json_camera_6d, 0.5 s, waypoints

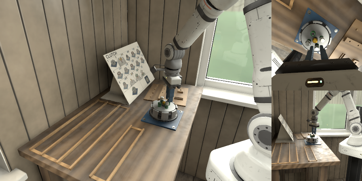R 161 36 854, -1 90 44, -18 -43 88, 21. Base. Camera 507, 1 -90 -44
{"arm": {"position": [0.161, 0.036, 0.854], "rotation": [-0.985, 0.068, -0.162, -0.175, -0.434, 0.884], "gripper": 0.021}, "base": [0.000, 0.000, 0.000]}

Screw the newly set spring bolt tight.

{"arm": {"position": [0.161, 0.036, 0.854], "rotation": [-0.983, 0.073, -0.167, -0.182, -0.434, 0.882], "gripper": 0.014}, "base": [0.000, 0.000, 0.000]}
